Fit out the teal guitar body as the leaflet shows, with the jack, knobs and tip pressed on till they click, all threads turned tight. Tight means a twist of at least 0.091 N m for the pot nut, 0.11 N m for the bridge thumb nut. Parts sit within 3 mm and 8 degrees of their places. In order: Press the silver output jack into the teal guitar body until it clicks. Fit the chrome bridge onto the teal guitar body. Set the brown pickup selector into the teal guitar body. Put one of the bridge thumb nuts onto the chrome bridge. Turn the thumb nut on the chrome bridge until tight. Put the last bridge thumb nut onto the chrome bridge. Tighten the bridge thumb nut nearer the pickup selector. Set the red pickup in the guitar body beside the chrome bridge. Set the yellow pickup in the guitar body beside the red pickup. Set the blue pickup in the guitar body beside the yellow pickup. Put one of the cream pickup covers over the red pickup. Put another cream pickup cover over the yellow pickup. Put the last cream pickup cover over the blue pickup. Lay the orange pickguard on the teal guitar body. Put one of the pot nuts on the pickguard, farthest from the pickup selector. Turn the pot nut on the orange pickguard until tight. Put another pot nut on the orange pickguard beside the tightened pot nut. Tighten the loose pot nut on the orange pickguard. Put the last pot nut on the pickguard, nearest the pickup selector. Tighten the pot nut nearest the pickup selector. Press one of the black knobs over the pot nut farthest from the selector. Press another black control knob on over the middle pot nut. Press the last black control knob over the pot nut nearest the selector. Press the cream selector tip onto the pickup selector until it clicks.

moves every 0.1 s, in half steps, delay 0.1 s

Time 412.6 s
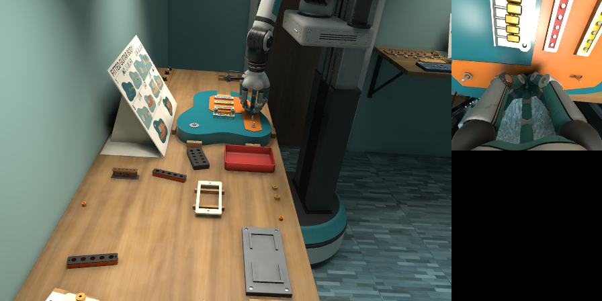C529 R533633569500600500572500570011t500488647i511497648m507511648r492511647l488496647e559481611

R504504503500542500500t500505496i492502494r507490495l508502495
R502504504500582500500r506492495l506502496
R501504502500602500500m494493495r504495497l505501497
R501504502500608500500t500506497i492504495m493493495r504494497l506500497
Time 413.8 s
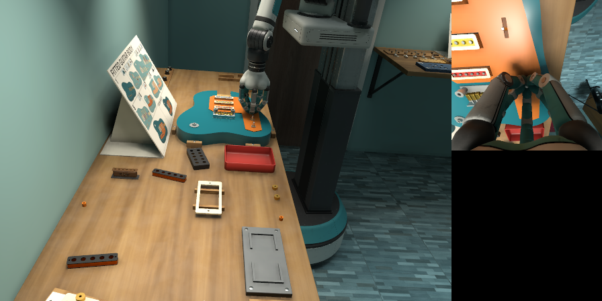C529 R533633569500600500538500408005t500489646i510497646m507507645r494508646l491497645e559481611

R500506500500608500500r505491494
R499506503500608500500
R499506503500606500500t500508495m491495495
R499506503500606500500
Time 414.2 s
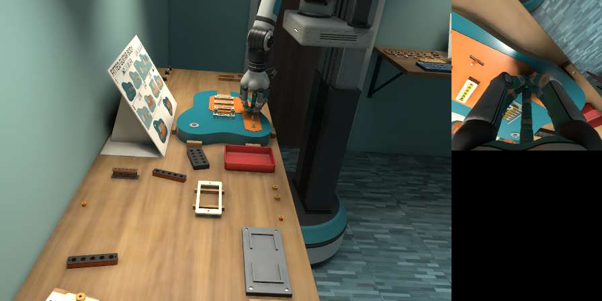C529 R533633569500600500471500404005t500488646i510497646m506507645r494508646l490497645e559481611

R499506503500608500500
R499506503500608500500
R499506503500608500500i489506492r506492494
R499506503500608500500
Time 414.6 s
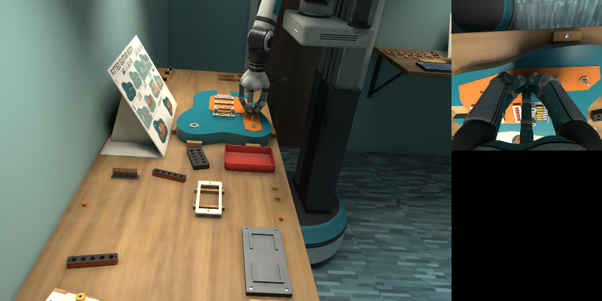C529 R533633569500600500412500452005t500488646i510497646m506507645r494508646l490497645e559481611

R499506503498608501500i489506493
R500506504498608501500l511498494
R500506504500608500500
R501506502499608498500r507492494
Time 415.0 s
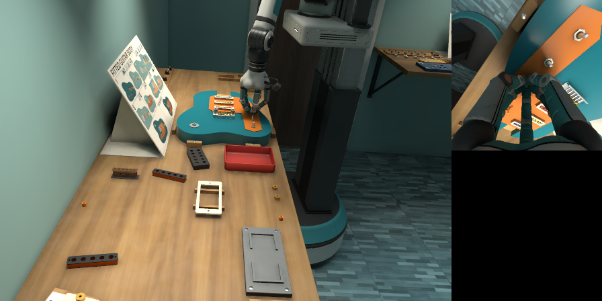C529 R533633569499600500404499528005t500488646i509497646m506507645r494508646l490496645e559481611

R502506504500608500500t500506497i492504495m494498497r505494496l508497496
R502506504500608500500
R502506504500608500500i491504495r506494495l509498496
R502506504498608501500r505493495
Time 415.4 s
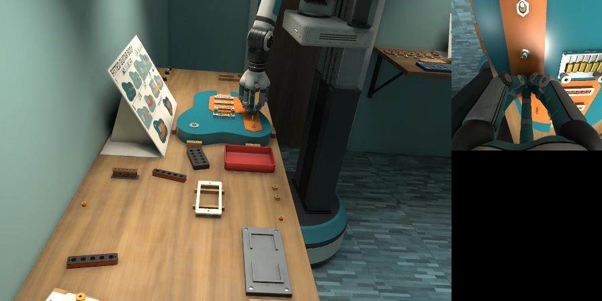C529 R533633569500600500460500592005t500488646i510497646m505508645r494508646l490496645e559481611

R502506504498606501500i491503495m495496497r506492494l508503495
R502508504500596500500i490504494m495495497r506491494
R502506504500560500500t500507496i489503493m495491495r507491493l509503494
R502506504500524500500i489504493m494491494r507490492l510502494
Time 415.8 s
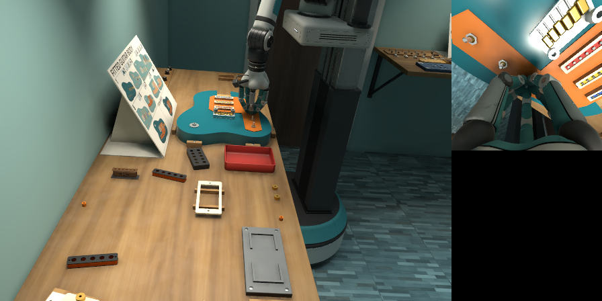C529 R533633569500600500529500596005t500489646i509497646m505508645r494509646l490497645e559481611

hold
hold
R501502502t500505497i492503495m496494496r505493495l507501496
R503498501500492500500t500501499i498501499m499498499r501498499l502500499
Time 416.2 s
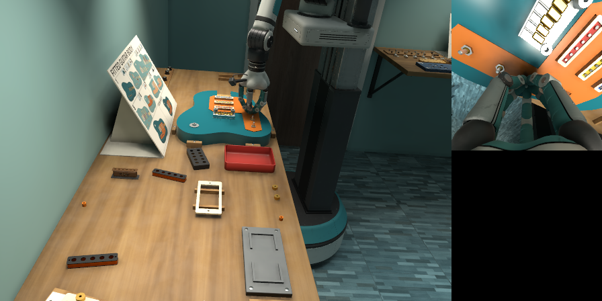C529 R533633569499600500534500594005t500489646i509496646m505508645r494508646l490497645e559481611

R503496501500456500500t500499500i501500500m501500500r500501500l499500500
R502498504500416500500m501501500
R502498504500396500500t500499500r499501500l499500500
R501498502500392500500i501500500m501501500r499501500l499499500
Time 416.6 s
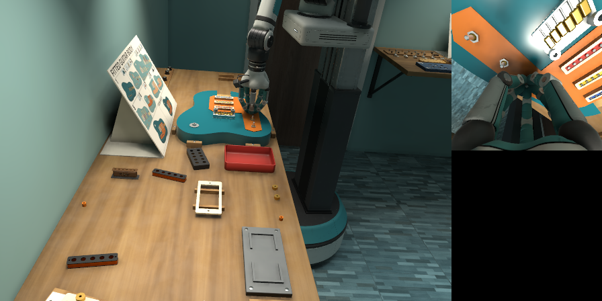C529 R533633569500600500503500600008t500487646i511496647m506509645r494509646l489497645e560480611

R501498502500392500500t500496500i505498500m503503501r496504500l496498501
R501500502500392500500m503504501r497504500l496498501
R502500504500392500500i504499500m503503501
R501498502500392500500l498499500
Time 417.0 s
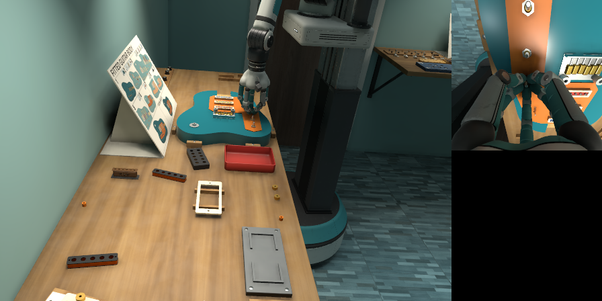C529 R533633569500600500424500565016t500483646i515495646m508512646r491513646l485496646e559480611

R501498502500392500500m501501500r499501500
R501498502500392500500m501501500l499499500
R501498502500392500500
R501498502500394500500
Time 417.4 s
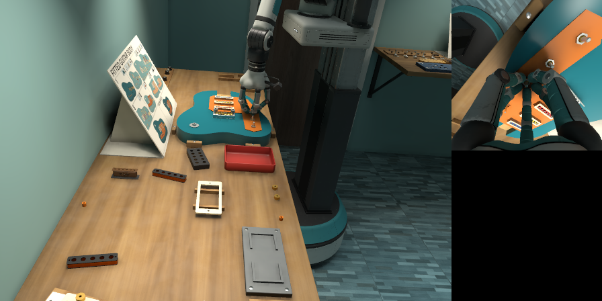C529 R533633569500600500400500501019t500483646i516495646m510514646r490514646l484495646e559480611

R501498502500394500500
R504500503500392500500
R504498503500392500500
R501498502501392502500
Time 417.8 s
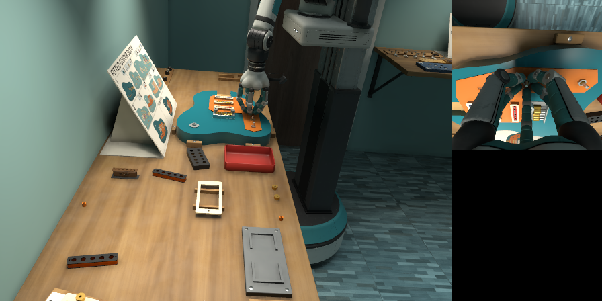C529 R533633569500600500436500423019t500483646i516495646m510514646r490514646l484494646e559480611

R501498502501392502500
R501500502500392500500
R501498502500392500500
R501498502500392500500
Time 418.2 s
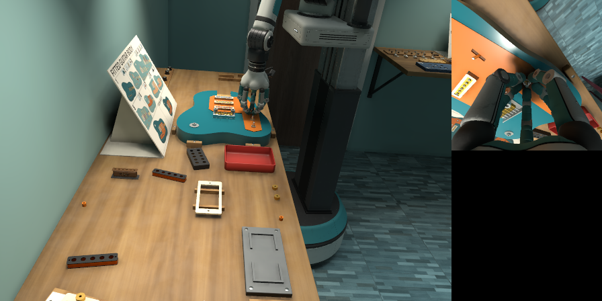C529 R533633569500600500500500400019t500483646i516495647m510514646r490514646l484494646e559480611

R504498503500392500500
R502498504500392500500
R501498502501392502500
R501498502501392502500
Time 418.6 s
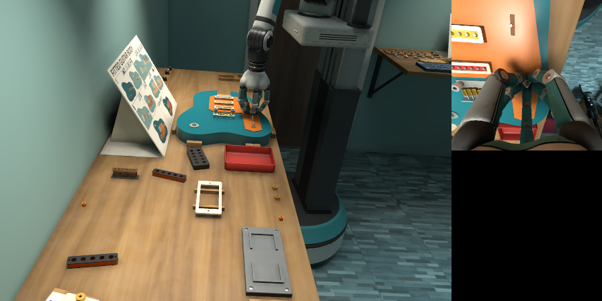C529 R533633569500600500572500430019t500483646i516495647m510514646r490514646l484494646e559480611

R503498501500392500500
R502498504500392500500
R502498504500392500500
R501498502500392500500
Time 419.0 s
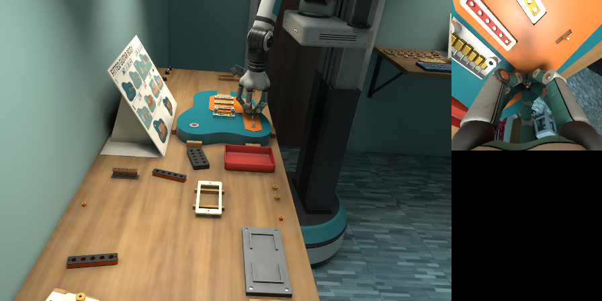C529 R533633569500600500599500512019t500483646i516495647m510514646r490514646l484494646e559481611

R501498502500394500500
R501500502500420500500
R502498504500462500500
hold
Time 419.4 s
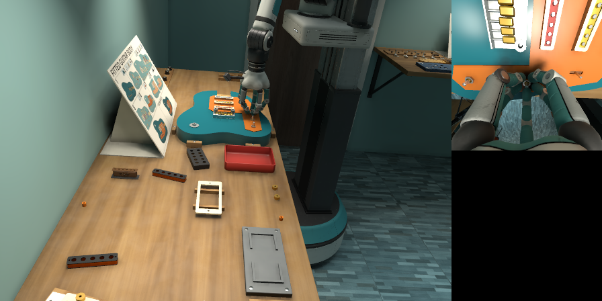C529 R533633569500600500574500567019t500483646i516495647m510514646r490514646l484494646e559481611

hold
hold
R503500501t500503500i497501500m498497500r502497500l503501500
Rt500504500i495502500m497496500r503496500l504502500
R502500504r503496500
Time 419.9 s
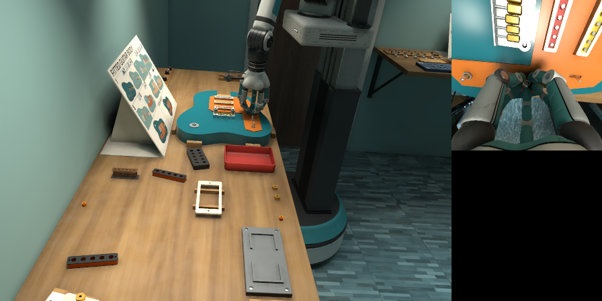C529 R533633569500600500571500570018t500484646i516495647m510514646r490514647l484494646e559481611

R502500504t500504500i495502500m497496500r503496500l504502500
Rt500504501i495502500m497496500r500500499l500500501
R501502502498506501500t500500499i498501499m499499499r501498499l502501499
R501502502498544501500t500503497i493502495m496495496r504494496l507502496
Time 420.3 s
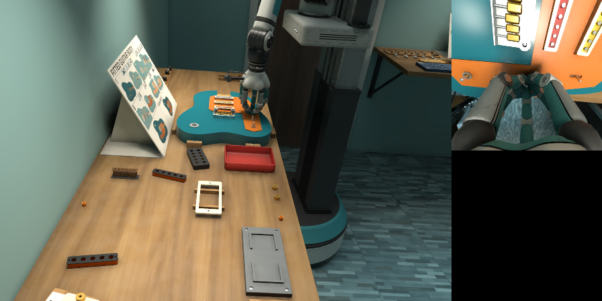C529 R533633569500600500571500570011t500488647i512496648m507510648r492512647l487496647e559481611

R502502504500584500500t500504496i492502494m495493494r506491495l509503494
R501502502500602500500r505492495l508503495
R501502502500606500500i494503496m496495496l506502496
R501502502500608500500t500503499i494502497l505502498
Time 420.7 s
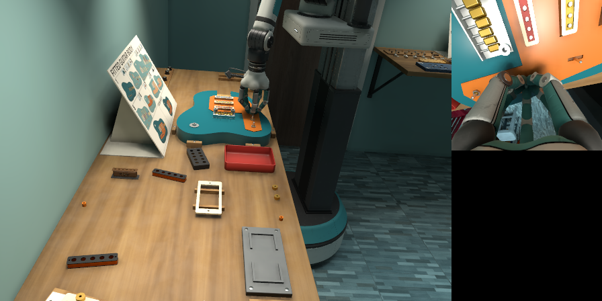C529 R533633570500600500596500528007t500489645i510496646m506509645r493510646l489496645e559481611

R501504502500608500500
R501504502500608500500l504502498
R501504502498608501500i495503497m496496497r504495497l505502497
R501504502498608501500t500503498i493503496m495495496r504494496l506502496
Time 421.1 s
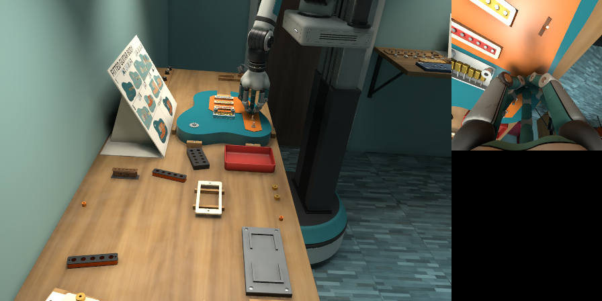C529 R533633570500600500588500453004t500490645i509496645m506507645r494508645l491497645e559481611

R501504502500606500500t500504498m494494496r505493496l507502496
R499504503499606498500i491504495m494493495r506492495l508503495
R499504503499608498500t500504498
R499504503500608500500i491504494
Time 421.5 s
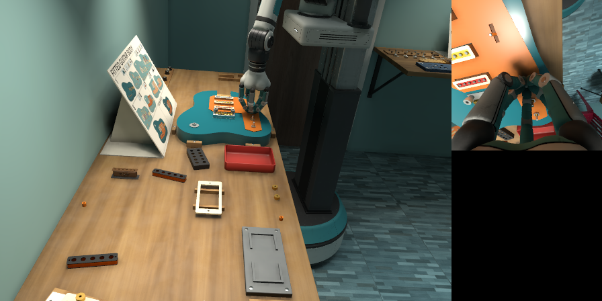C529 R533633569500600500530500405004t500490645i509496645m507507645r495508645l491497645e559481611

R501504502500608500500r505492494
R502504504500608500500
R502504504500608500500
R502504504500608500500l508502495
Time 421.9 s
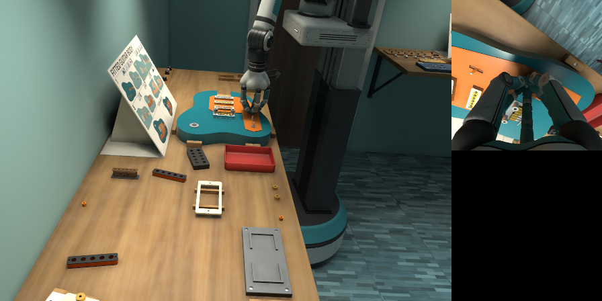C529 R533633569500600500454500411004t500491645i509495645m507507645r495508645l491498644e559481611

R502504504500608500500
R502504504500606500500
R502504504500606500500
R502504504500608500500
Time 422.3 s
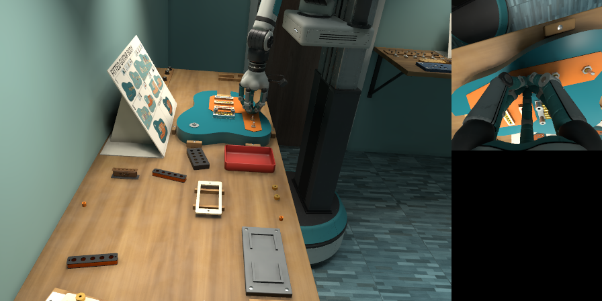C529 R533633569500600500402500479004t500491645i509495645m507507645r495508645l491498644e559481611

R502504504500608500500
R502504504500608500500
R502504504500608500500
R502504504500608500500
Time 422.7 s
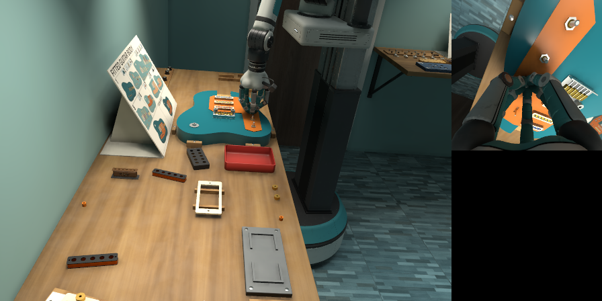C529 R533633569500600500411500545004t500491645i509495645m507507645r495508645l491498644e559481611

R502504504500608500500
R501504502500608500500
R501504502498606501500
R501504502498606501500
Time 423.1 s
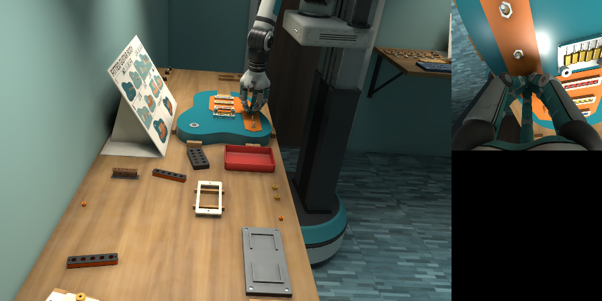C529 R533633569500600500478500598004t500491645i509495645m507507645r495508645l491498644e559481611

R501504502499598498500
R501504502499560498500
R501504502500522500500
hold
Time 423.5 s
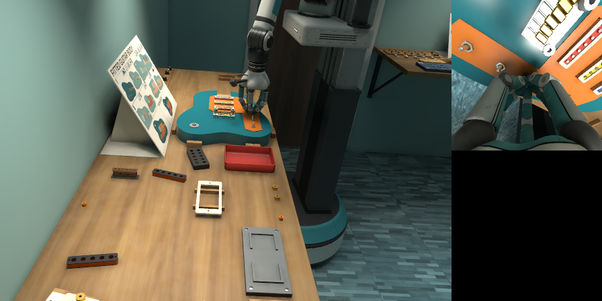C529 R533633570500600500532500595004t500491645i509496645m507507645r495508645l491498644e559481611

hold
R501498502
R501494502500494500500t500501499i495503497m496497497r502496497l504500498
R501494502500458500500t500495501i503501500m500503500r497502500l497498501
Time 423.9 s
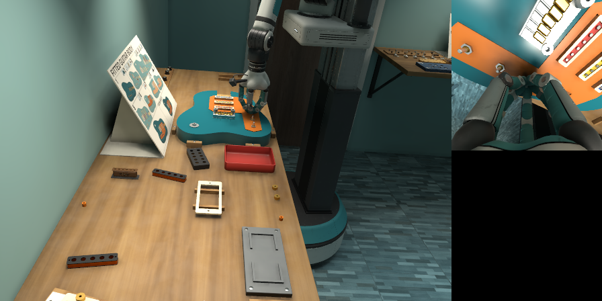C529 R533633569500600500532500595004t500491644i509496645m507507645r495508645l491498644e559481611

R501494502498418501500t500492502i507499501m503507501r495506501l493497502
R501496502498398501500i508498502m504507502r495507502l492497502
R502498504500394500500r496505502l495498502
R502498504500394500500i503499501r499502501l498499501
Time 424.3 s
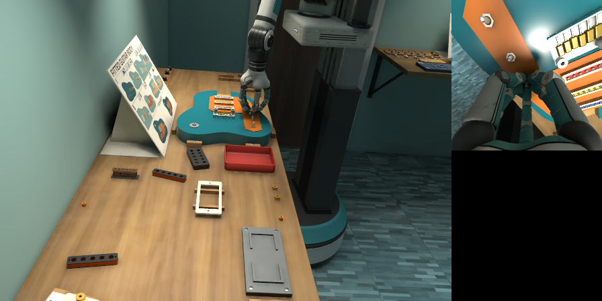C529 R533633569499600500474500597017t500483646i515495646m510513646r490513646l484495646e560480611

R501498502500394500500
R501498502500394500500
R501500502500394500500
R501498502500394500500
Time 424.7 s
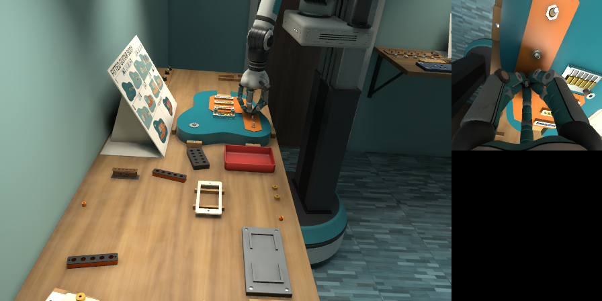C529 R533632569500600500414500550020t500483647i517495647m510514647r490515647l483495647e559480611

R501498502501394502500
R501498502501394502500
R504500503500394500500
R504498503500394500500
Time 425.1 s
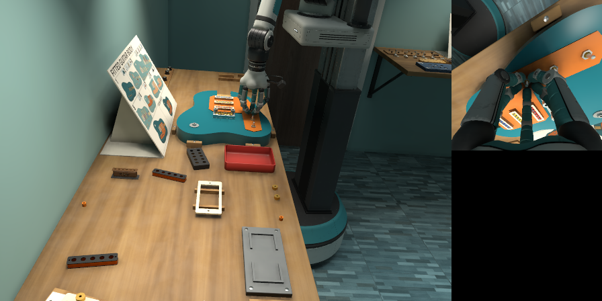C529 R533633569500600500406499466020t500483647i517495647m510514647r490515647l483495647e559480611

R501498502500394500500
R501498502500394500500
R501498502500396500500
R501498502501396502500
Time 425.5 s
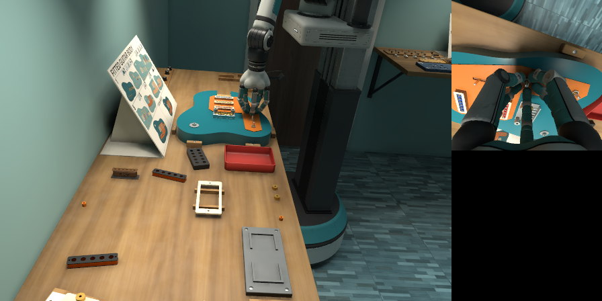C529 R533633570500600500449500414020t500483647i517495647m510514647r490515647l483495647e559480611

R501498502501394502500
R502498504500394500500
R502498504500394500500
R501498502500394500500
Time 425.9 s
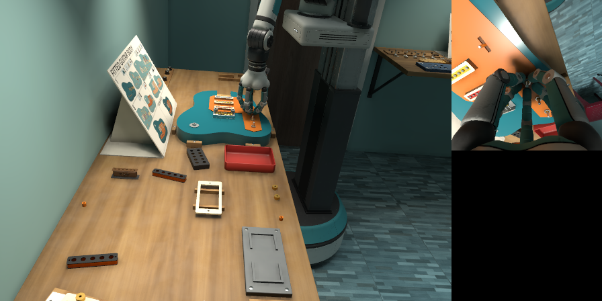C529 R533633570500600500523500403020t500483647i517495647m510514647r490515647l483495647e559480611

R503498501501394502500
R501500502501394502500
R502498504500394500500
R501498502500394500500
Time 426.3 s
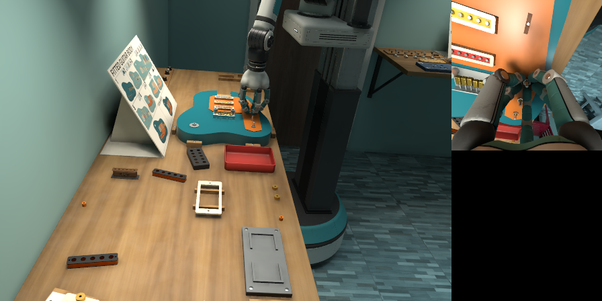C529 R533633570500600500590500456020t500483647i517495647m510514647r490515647l483495647e559480611

R501498502500394500500
R503498501500394500500
R502498504500394500500
R502498504500394500500
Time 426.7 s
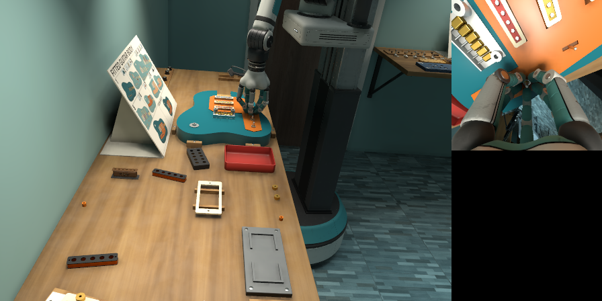C529 R533633569500600500595500532020t500483647i517495647m510514647r490515647l483495647e559480611

R501498502500404500500
R501498502498442501500
R502498504498480501500
R502498504
